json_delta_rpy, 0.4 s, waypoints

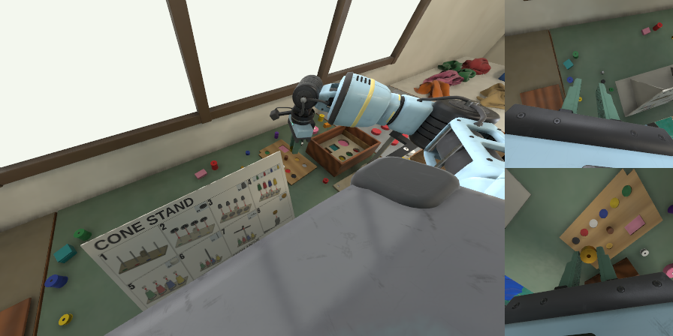R 473 -402 933, 0 -1 -100, 91 -41 1, 26. L 416 347 1124, 46 -22 -86, -43 -90 0, 26. Base. Head -30 50. Camera 153 -39 1362, 56 -32 -77, -50 -87 0

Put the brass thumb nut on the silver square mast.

{"right": {"position": {"x": -79.0, "y": -90.2, "z": 68.1}, "rotation": {"roll": 0.3, "pitch": 0.8, "yaw": 27.3}, "grip": 0.00}, "left": {"rotation": {"roll": 0.1, "pitch": 0.0, "yaw": 0.0}}}
